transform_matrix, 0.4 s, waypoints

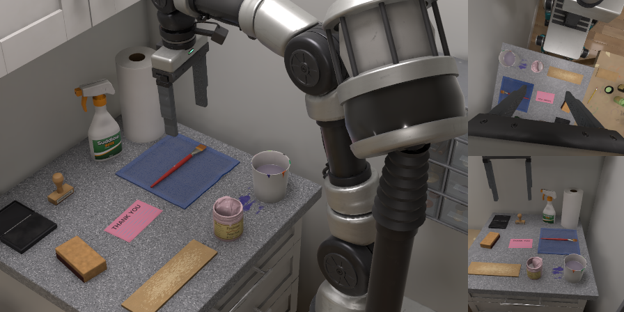R 463 -79 1259, -2 -3 -100, -12 99 -2, 101. Camera -378 891 2149, 47 -63 -61, -81 -59 -1
matrix: -0.993 -0.118 -0.025 0.463 -0.117 0.993 -0.027 -0.079 0.028 -0.024 -0.999 1.259; gripper: 0.101

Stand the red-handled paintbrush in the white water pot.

matrix: -0.819 -0.568 -0.083 0.522 -0.552 0.818 -0.160 -0.125 0.159 -0.085 -0.984 1.168; gripper: 0.077
